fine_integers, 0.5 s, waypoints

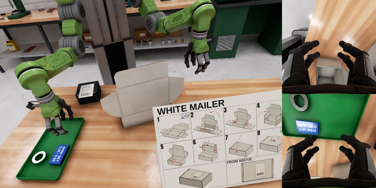R 443 -372 98, -1 1 -100, -94 33 1, 62, tips 18 -39 147, 18 39 146, -18 38 146, -18 -38 146. L 440 283 171, 0 0 -100, 100 0 0, 52, tips 19 34 147, 18 -34 146, -18 -34 146, -18 34 147. Base. Camera 999 -190 601, -74 23 -63, 38 92 -10
44257,-37180,9841,-18143,25624,217,6163,1837,-3908,14668,1842,3855,14642,-1842,3820,14610,-1842,-3821,14622,43987,28302,17121,-22193,-22152,18,5207,1858,3413,14652,1842,-3394,14617,-1842,-3398,14643,-1842,3384,14658,0,0,0

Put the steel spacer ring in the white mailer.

49103,-51092,7154,-16821,26502,10,6227,1838,-3948,14665,1842,3875,14644,-1842,3854,14613,-1842,-3855,14625,43940,28242,17151,-22190,-22148,20,5262,1858,3487,14654,1842,-3425,14621,-1842,-3432,14647,-1842,3478,14662,2,17,0
